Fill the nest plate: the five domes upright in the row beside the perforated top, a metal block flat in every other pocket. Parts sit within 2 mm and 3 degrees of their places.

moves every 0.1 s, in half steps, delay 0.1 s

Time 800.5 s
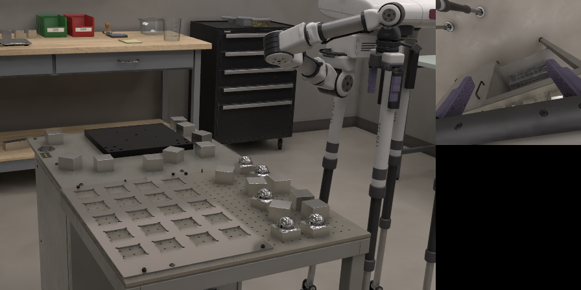C517 R625588688500600500527500404110e552562732

hold
B503499501
B511496504
B523493509
B536490514
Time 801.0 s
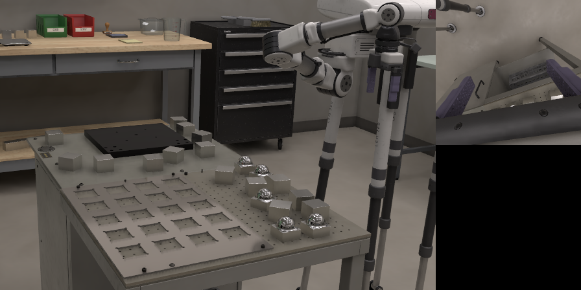C517 R621588687500600500529500404110e548562730

B547487518
B555484521
B560482523
B564481524
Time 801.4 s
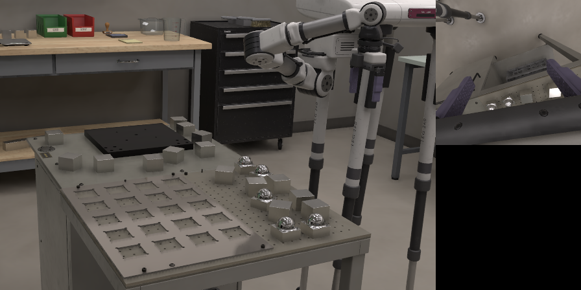C517 R604588684500600500534500406110e531562723

B566481525
B565482525
B562483524
B557484521
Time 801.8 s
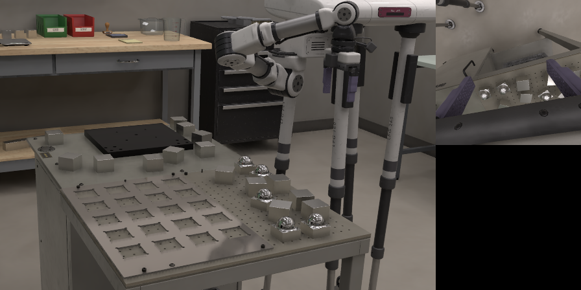C517 R585588679500600500541500409110e509562713

B549485519
B539488515
B528491511
B517495506
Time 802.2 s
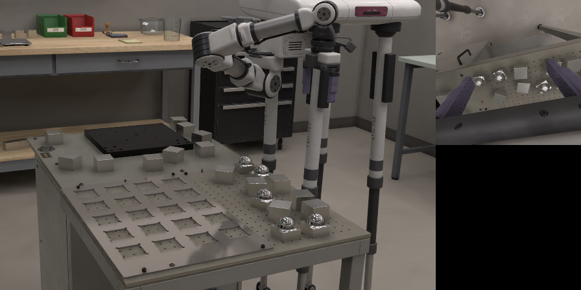C517 R575589676501600500544500410110e495562706

hold
hold
hold
hold
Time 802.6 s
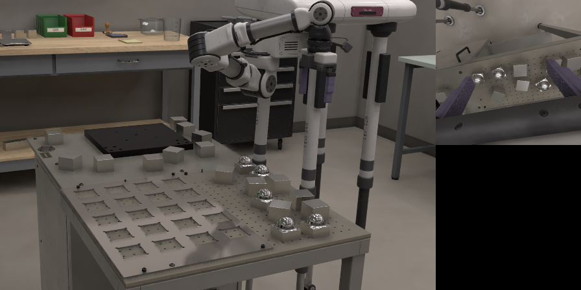C517 R574588676500600500545500411110e494562705

hold
hold
hold
R494508501500508500460
R486520500500516500460
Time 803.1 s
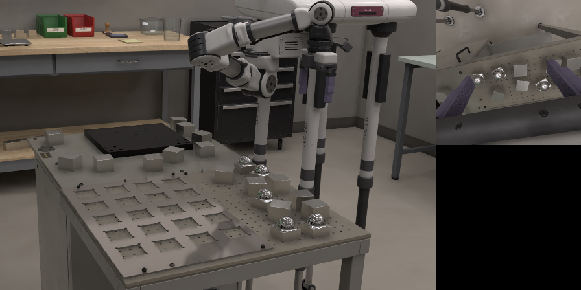C517 R574589676500600500543500410110e494562706

R478532502500524500460
R474538501500530500500
R470544503500534500471
R466548502500538500500
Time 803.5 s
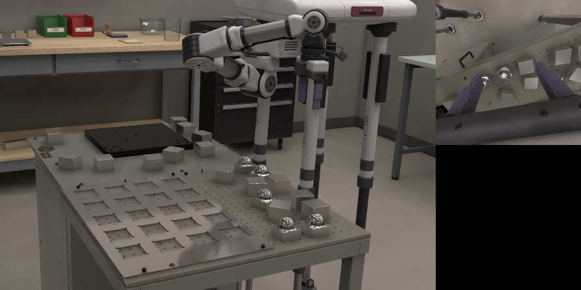C517 R568598676500600500521500402070e488564709

R464550502500540500500
R466550502500540500500
R466548502500538500500
R466548502500538500500
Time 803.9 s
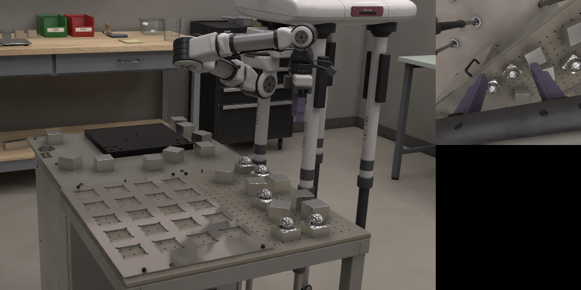C517 R561607677500600500496500400066e481567714

R466550502500540500500
R466550502500540500500
R465550504500538500500
R466548502498538500500
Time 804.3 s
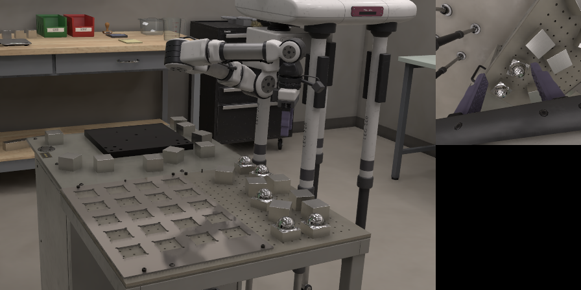C517 R553619677500600500465500406066e475569720

R466550502500540500500
R466550502500540500500
R466550502500538500500
R466548502500538500500
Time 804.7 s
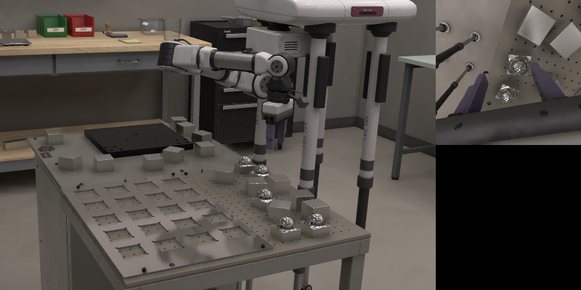C517 R547628677500600500443500418066e470572725

R470542503500534500500
R474536501500530500500
R480526502500522500500
R488518501500514500500
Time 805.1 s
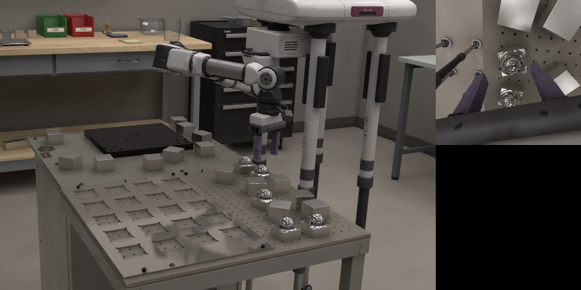C517 R541636678500600500426500433066e466574729

R494508499
hold
hold
hold
R498516500498502500500
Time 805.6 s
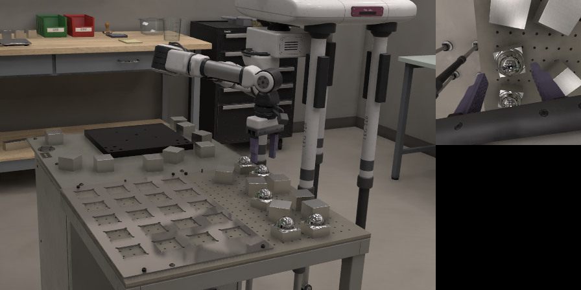C517 R540637678500600500425500434066e466574729

R496534498
R498550498
R500556498
R500546500
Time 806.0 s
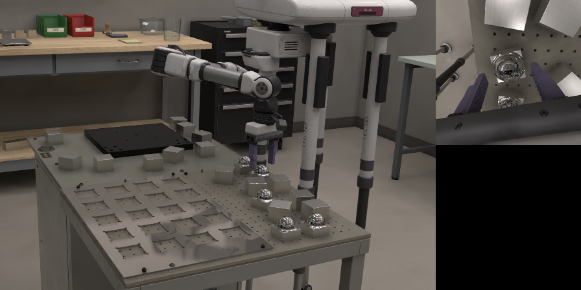C517 R540646677500600500424500435066e465578728

R500532500500500500475
R500516500
R500508500
R500504500
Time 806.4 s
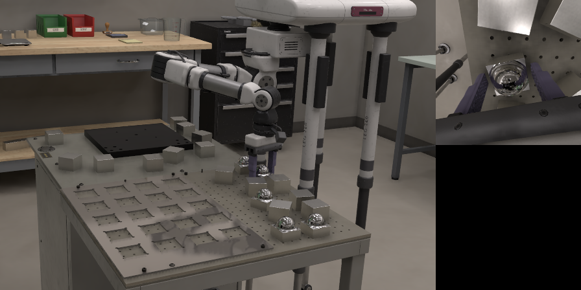C517 R539650677500600500424500435052e465580728

hold
hold
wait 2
R496480500
R486456499500502500500
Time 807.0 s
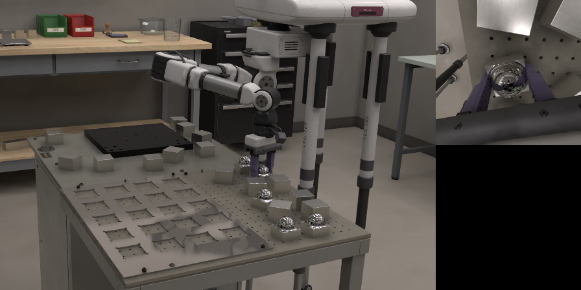C517 R539648677500600500424500435050e465580728

R463436492500506502500
R439432489502508504500
R411444484502510504500e478482552
R393460483502512504500
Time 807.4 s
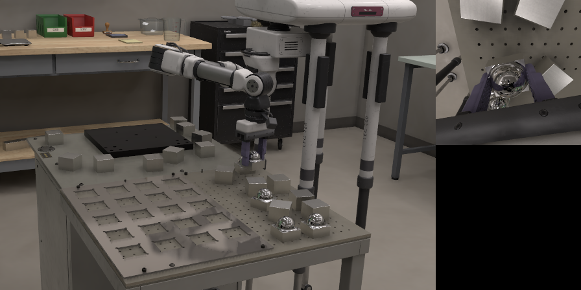C517 R528637675498600500421498439050e462574736

R384478479501512506500
R382488479503512506500
R382498479501512506500
R382504479501512506500
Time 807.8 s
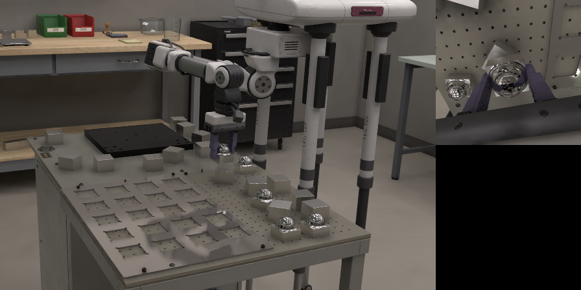C517 R504634671495600502416496446050e458574746

R384514479501512506500
R389524480501512506500
R409538484501512506500
R435544487502510504500
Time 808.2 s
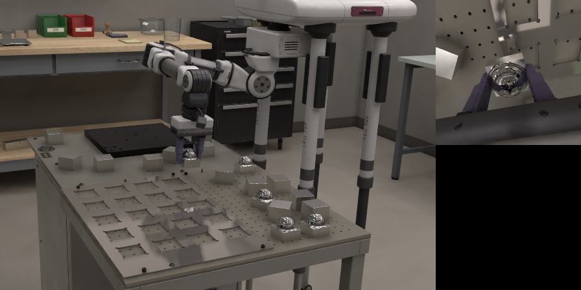C517 R479640666491600504411494454050e456577750

R465540492
R487530495500502502500
R498516500
hold
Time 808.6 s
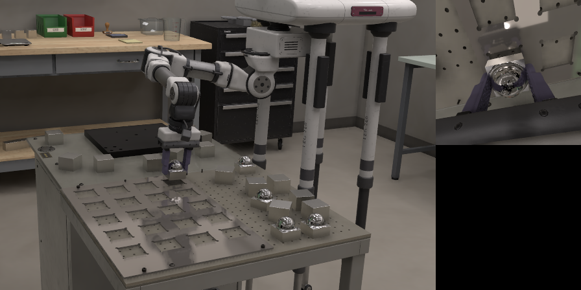C517 R476645666490599504411493456050e456580749

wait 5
R502498500
hold
hold
hold
R496506498496500500500
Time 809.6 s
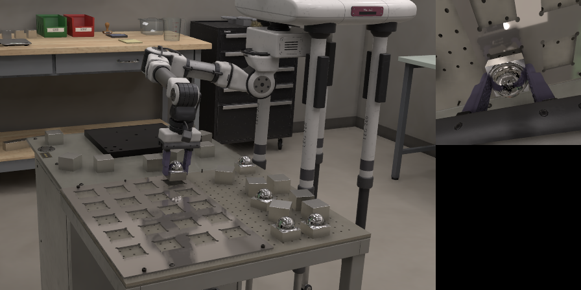C517 R476645666490599504411493456050e456580749

R494512497
R494514497496500500500
R500512498
R506508499
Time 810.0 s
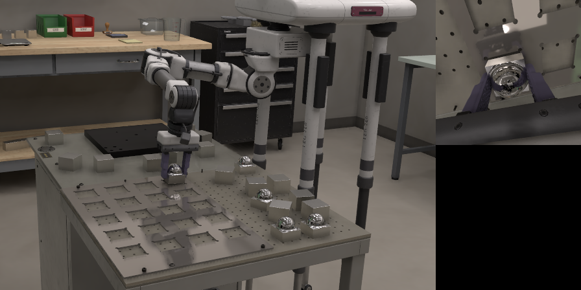C517 R476648665490600501411492456050e455582750

R508504497498500498500
R504504498495500487500
R500508498492500479516
hold
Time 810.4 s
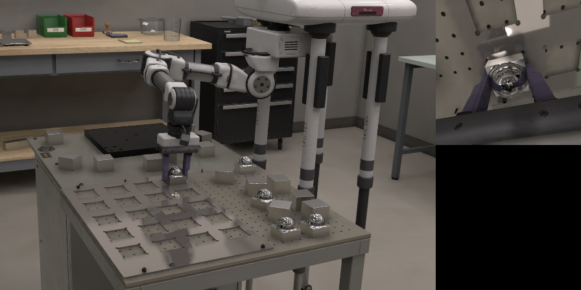C517 R476649665497600499410497456050e454585752

R500502498497500494500
hold
hold
R500500502
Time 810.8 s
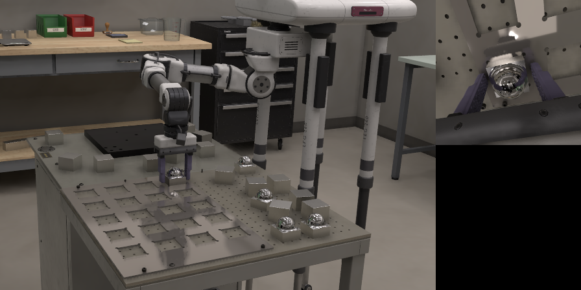C517 R476650665500600497410499456066e454586753

hold
hold
hold
R500478500
R500452500502500500500
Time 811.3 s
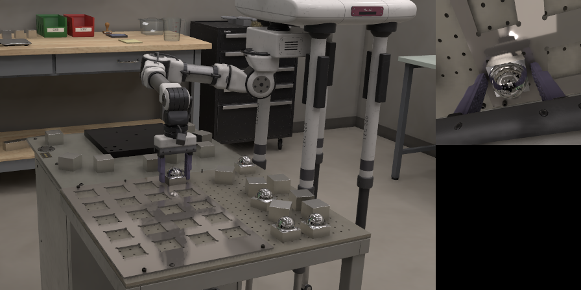C517 R476647665500600497410499456066e454585754

R504424502
R513412509
R543430527500504500500e502470516
R575460546e502476518
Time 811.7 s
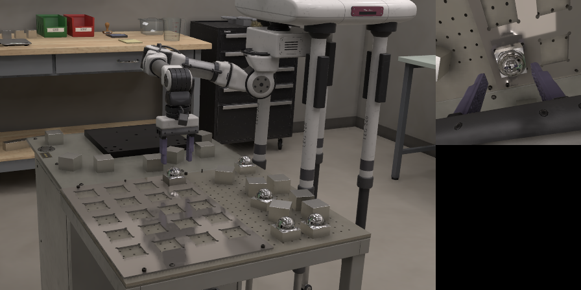C517 R482632668500600498409499458066e455577755

R596486559502504500500e500482522
R602496563502506500500
R604500563
R604502561500506498500
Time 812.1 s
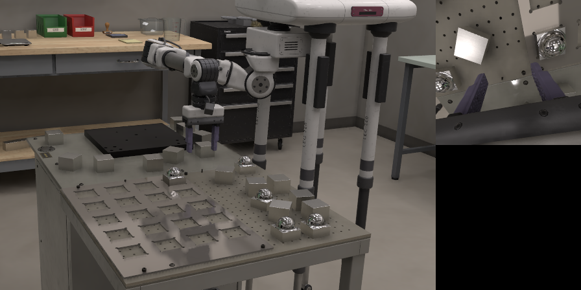C517 R500631680499600499408499460066e455573759

R604504561500506498500
R602508561502506498500
R593516554
R578522545502504498500
